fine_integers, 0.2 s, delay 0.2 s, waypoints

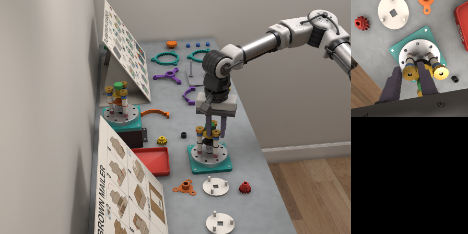R 661 -198 924, 0 0 -100, 95 -33 0, 29. Base. Camera 900 930 1740, -9 -83 -55, -99 12 -3
66118,-19777,92427,-25560,-18220,7,2867,0,0,0

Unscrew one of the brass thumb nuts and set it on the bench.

66096,-19763,92411,-25484,-18331,42,1467,-4,2,1
